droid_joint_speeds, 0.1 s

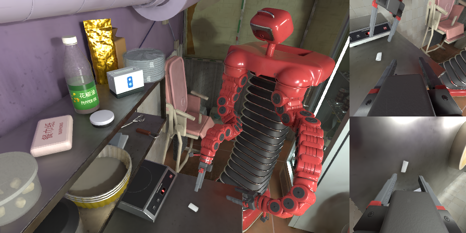R joints -1 10 -30 23 -46 -29 -112, 669 81 106, 55 24 -80, 73 32 60, 61. L joints 66 31 -21 -10 57 -30 -133, 558 220 102, 3 -88 -47, -100 -3 0, 62. Torso joints 686. Camera 1213 521 1007, -54 -63 -56, -76 65 1

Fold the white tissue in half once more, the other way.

done
